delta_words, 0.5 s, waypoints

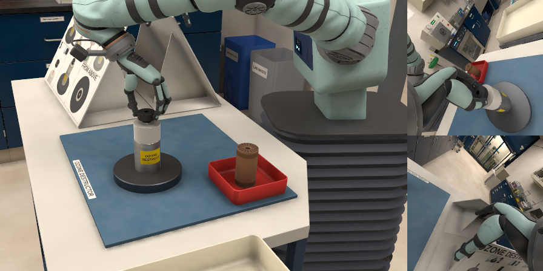R -81 227 1118, 0 100 0, -100 0 -6, 81, tips 13 -10 103, 18 89 104, 3 90 105. L -100 331 787, 0 100 1, -98 0 22, 26, tips 15 -20 105, 18 -59 106, 3 -57 106. Base. Camera 1341, 1 43 90, 100 -3 0

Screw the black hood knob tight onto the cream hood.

R left 1 tipaway 0 L right 0 cw 63 close 15t497481494i499515495m501508497 B500500500
